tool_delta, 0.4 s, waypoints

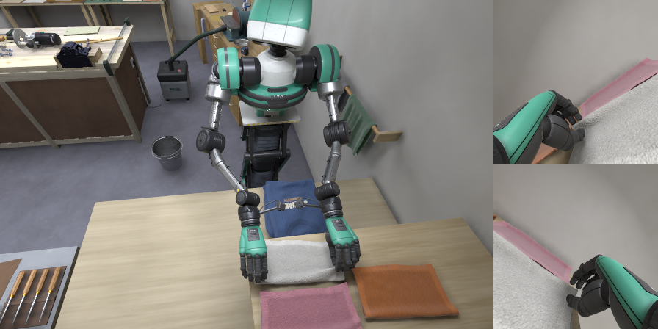R 56 746 207, 7 78 -62, 9 -63 -77, 18, tips 15 30 124, 21 62 125, 4 63 125, -13 62 121, -28 63 109. L 289 742 234, 8 78 -63, -10 63 77, 14, tips 15 -33 124, 21 -62 126, 4 -62 125, -13 -62 122, -28 -64 109. Base. Camera 1126, 2 77 64, 100 -2 0

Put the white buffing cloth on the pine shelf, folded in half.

R500507505500500500521t500486500i500506500m500507500r500508500l500508500 L500496502500500500516t500508500i500493500m500493500r500493500l500492500 B500500500
